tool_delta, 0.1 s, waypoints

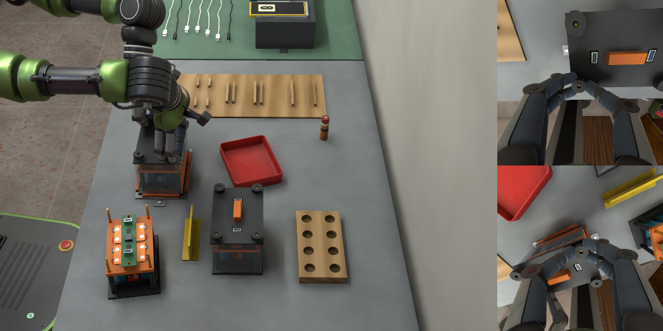R -155 885 977, -1 100 -1, -32 -2 -95, 10, tips 0 -15 144, 12 12 145, -12 13 146. L -229 886 1095, 0 100 2, -15 2 -99, 9, tips 0 14 144, 12 -13 146, -12 -12 145. Base. Camera 1004, 0 69 73, 100 0 0

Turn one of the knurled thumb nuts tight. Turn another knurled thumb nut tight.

R501500498502500579490t500518492i500487495m500484493 L500501499498501579491t500481491i500518492m500513494 B500500500
